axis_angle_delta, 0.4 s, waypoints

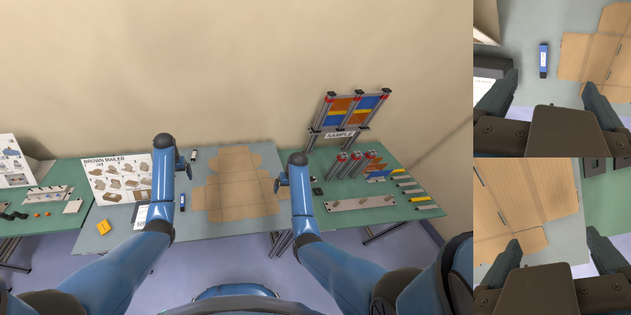R 546 -271 101, 0 0 -100, 0 -100 0, 94. L 592 239 185, 0 0 -100, 0 -100 0, 94. Base. Camera 108 -5 869, 65 -3 -76, -5 -100 0

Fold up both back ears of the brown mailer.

right position: 0.0 0.0 0.0
left position: 0.0 0.0 0.0
base: 4.9 -5.0 2.6
